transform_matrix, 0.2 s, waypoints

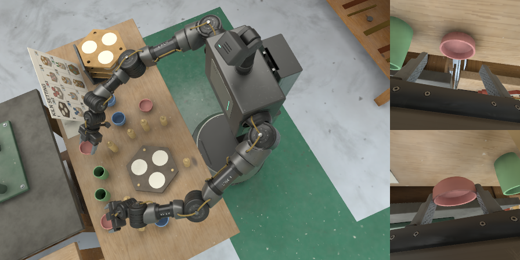R 796 -94 89, 54 29 -79, -48 88 0, 72. L 794 275 67, 61 -5 -79, 9 100 0, 100. Base. Camera 420 487 1495, -11 -31 -94, -93 37 -2
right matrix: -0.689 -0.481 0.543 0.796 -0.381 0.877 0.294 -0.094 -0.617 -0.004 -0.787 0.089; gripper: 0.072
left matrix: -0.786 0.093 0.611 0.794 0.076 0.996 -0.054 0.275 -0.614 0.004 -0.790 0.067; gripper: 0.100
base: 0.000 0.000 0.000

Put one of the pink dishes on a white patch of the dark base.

right matrix: -0.592 -0.662 0.459 0.747 -0.520 0.750 0.409 -0.053 -0.615 0.004 -0.788 0.159; gripper: 0.062
left matrix: -0.786 0.093 0.611 0.794 0.075 0.996 -0.054 0.276 -0.614 0.004 -0.790 0.068
base: 0.000 0.000 -0.001
